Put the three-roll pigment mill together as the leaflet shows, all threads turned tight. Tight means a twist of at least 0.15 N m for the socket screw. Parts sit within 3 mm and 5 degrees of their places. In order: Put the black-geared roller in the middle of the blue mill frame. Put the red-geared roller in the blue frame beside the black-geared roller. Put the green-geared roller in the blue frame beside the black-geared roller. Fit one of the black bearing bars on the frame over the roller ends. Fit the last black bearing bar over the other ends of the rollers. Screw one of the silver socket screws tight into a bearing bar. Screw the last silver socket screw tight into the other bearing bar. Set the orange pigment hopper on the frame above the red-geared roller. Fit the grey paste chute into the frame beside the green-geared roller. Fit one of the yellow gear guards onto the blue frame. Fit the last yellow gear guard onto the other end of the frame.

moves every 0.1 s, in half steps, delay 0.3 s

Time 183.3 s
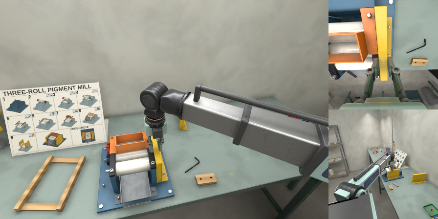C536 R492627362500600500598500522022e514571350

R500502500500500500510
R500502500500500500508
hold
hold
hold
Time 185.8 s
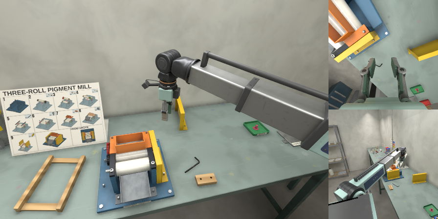C536 R504612398500600499519501598042e523558383

R528524589500418500500
R531524589500416500500
R531522589500416500500
R531522589501416501500
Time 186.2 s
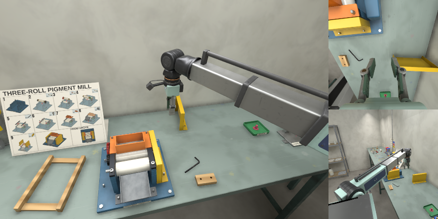C536 R509616413500600499472501596042e527561396

R531522589501416501500
R531522589503416500500
R531520589501416499500
R529516588501416499500
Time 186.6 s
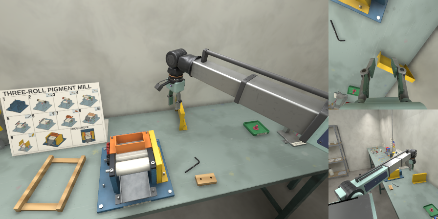C536 R514620428500600499431500572042e531564409

R529512588500418500500
R528510583500422500500
R526508576500428500500
R521506561500442500500
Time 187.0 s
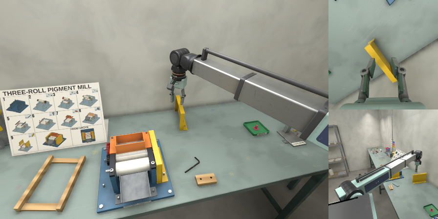C536 R519623442500600499405500532042e534567423

R514504545501458501500
R507504531501474501500
hold
R494496522
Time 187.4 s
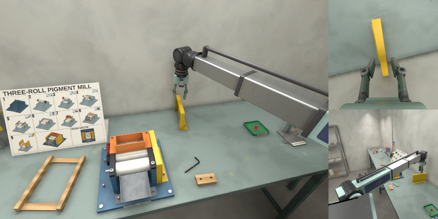C536 R523624451500600501400500498042e538568431

hold
hold
R497492497491502495500
R500490479491510495500
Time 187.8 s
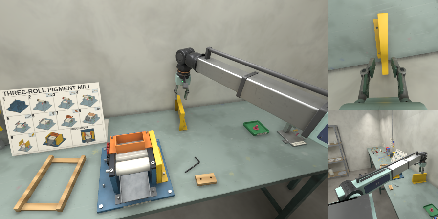C536 R524625453498600504400498493042e540569430

R505490461491518495500
R508494451493526496500
R506498463496540499500
R504500480497554500500
R500500492497568500500
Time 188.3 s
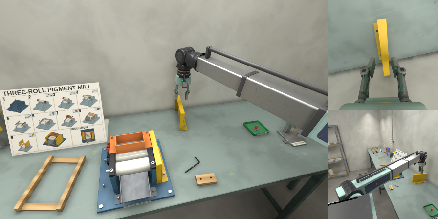C536 R525623448500600501400500502042e539568427

R498500496499578499500
R499500499499584499500
R499500501500586500500
R499500501500588500500
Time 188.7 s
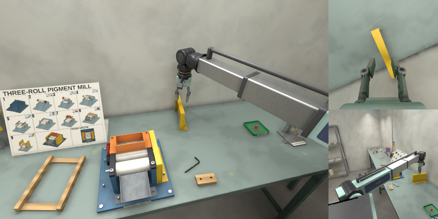C536 R525623446500600500407500536042e540567426

R499500504500588500500
R498500506500588500500
R496500510500588500500
R498500511500588500500
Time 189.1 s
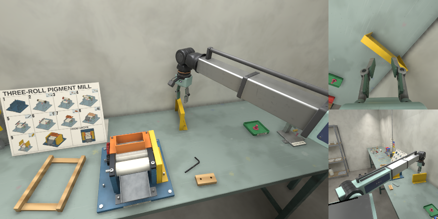C536 R525623446500600500436500576042e539568426

R497500513500588500500
R498500511500586500500
R497500513500586500500
R498502511500586500500
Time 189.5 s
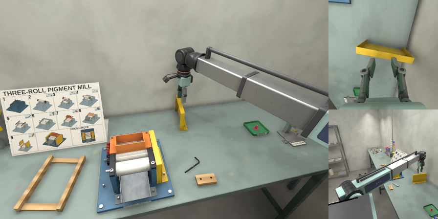C536 R524623447500600500480500598042e539567428

R497502513500588500500
R498502511500588500500
R497500513500588500500
R498500511500588500500
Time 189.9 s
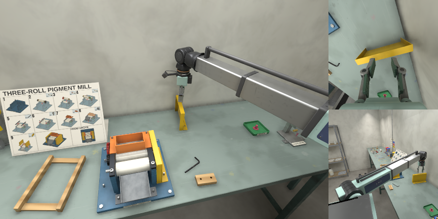C536 R524624449500600500529500596042e538568429

R498500511500588500500
R498500511500588500500
R497500513500586500500
R497502513500582500500
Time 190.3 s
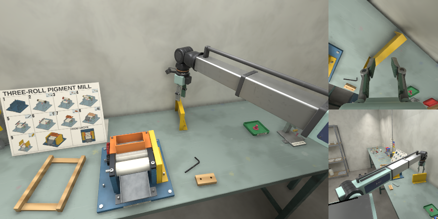C536 R523624451500600500572500569042e538568431

R498502511500576500500
R498502509500562500500
R500500506500546500500
R500500503500528500500
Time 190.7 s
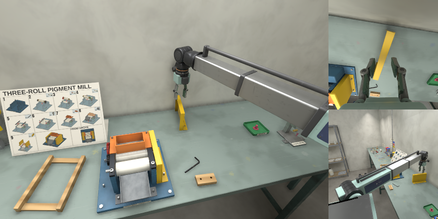C536 R523624454500600500596500529042e537568433

hold
hold
hold
hold
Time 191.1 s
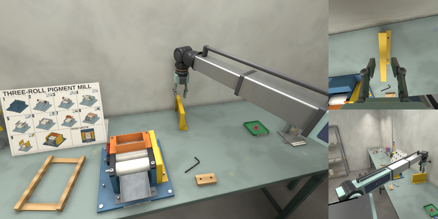C536 R523624454500600500600500508042e537568434

R499516499
R499532499
R499542499
R500540500
R500528500
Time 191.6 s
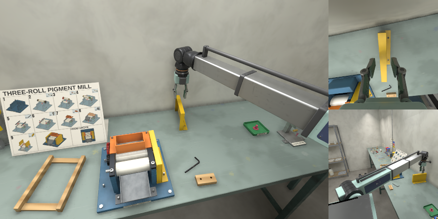C536 R523626454500600500600500508042e537570434

hold
hold
hold
R500500500500500500475
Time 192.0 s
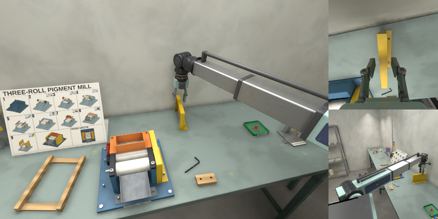C536 R523631454500600500600500508042e537574434

hold
hold
hold
hold
hold
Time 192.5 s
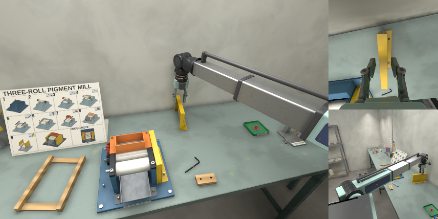C536 R523631454500600500600500508024e537574434

R500500500500500500494
hold
hold
R499484499
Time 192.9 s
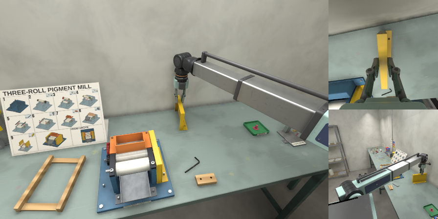C536 R523631454500600500600500508022e537575434

R496466496500496500500
R486452482500484500500
R474446466500468500500
R454444443500450500500
R440442426500434500500
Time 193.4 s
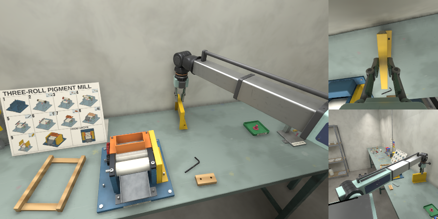C536 R522627453500600500599500510022e537571433

R433440413500422500500
R428440409500416500500
R428442406500414500500
R425442407500416500500
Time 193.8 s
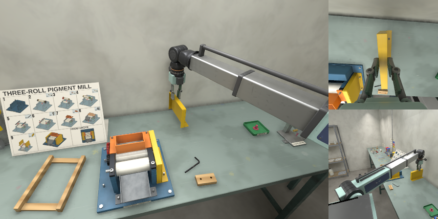C536 R513618443500600500590500543022e529563423

R426440405499416499500
R425440407499416499500
R427440408499414499500
R427440408499414501500
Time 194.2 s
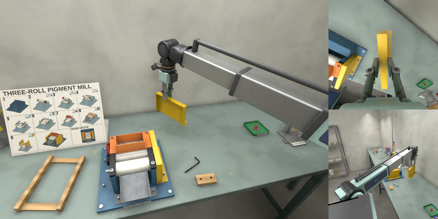C536 R501608427500600500560500580022e519554409

R425442407499414501500
R425442407499414501500
R425444407500416500500
R427446408500416500500
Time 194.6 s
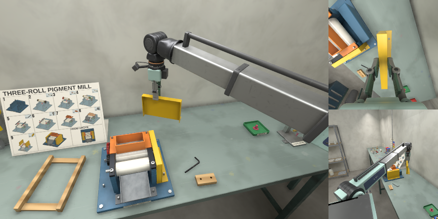C536 R489598412500600500515500599022e508545396

R428446406500416500500
R428450406500414500500
R425454407500414500500
R425458407500414500500
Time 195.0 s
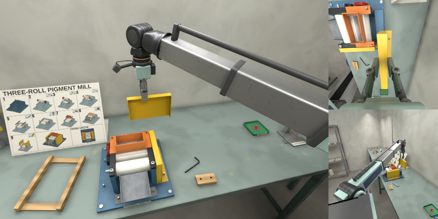C536 R477589396500600500467500594022e497537383

R425466407499416499500
R427472408499416499500
R427482408500416500500
R428492406500414500500
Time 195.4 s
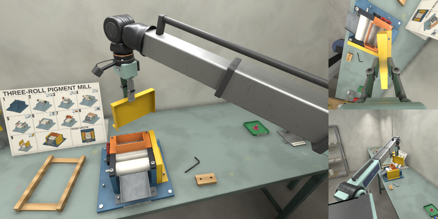C536 R464582381500600500426500567022e485531369

R428510406500416500500
R430528411500418500500
R437552423500428500500
R448572435499440501500
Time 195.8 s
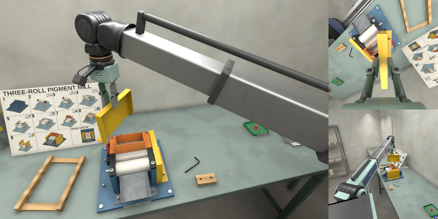C536 R452581365501600500403501525022e474529355

R460592448499454501500
R471606463500466500500
R483620477500480500500
R492626488500490500500
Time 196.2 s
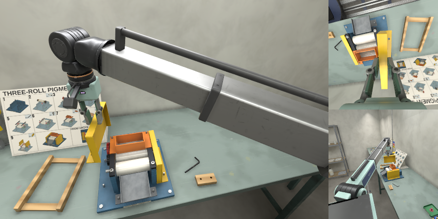C536 R443591354501600500401501488022e465539345

R507616498
R519598503
R527572505
R530550508
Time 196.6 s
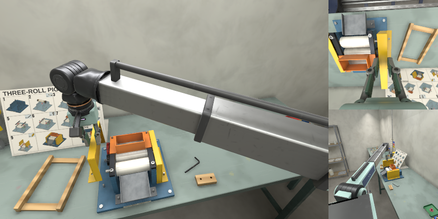C536 R441611351501600500402501478022e464557343

R522528506
R513512503
hold
R501500499
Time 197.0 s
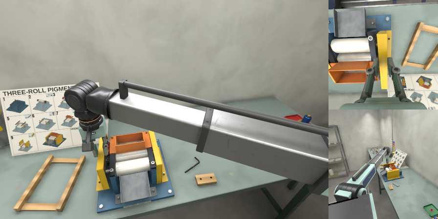C536 R445622352501600500402501478022e468566343

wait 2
R501500501
R504502504500498500500
R504506504
R504510501
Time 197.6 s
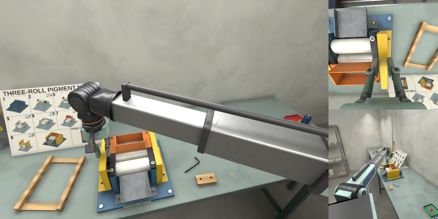C536 R446622352501600500402501478022e469566343

R503512500
R501512501
R500512500
R500512500
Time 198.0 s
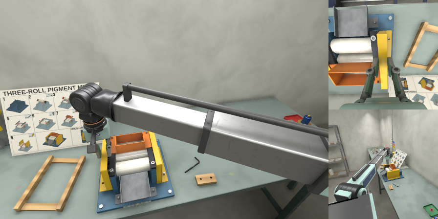C536 R446624352501600500403501478022e469568344

R500514500
R500514500
R500512500
R500512500
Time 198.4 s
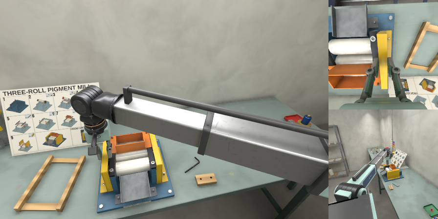C536 R446626352501600500403501478022e469570344

R500510500
hold
hold
hold
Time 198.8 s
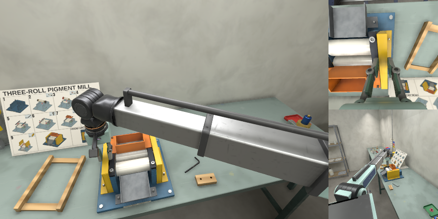C536 R446628352501600500403501478022e469572344

R500500500500500500510
R500500500500500500508
hold
hold
hold
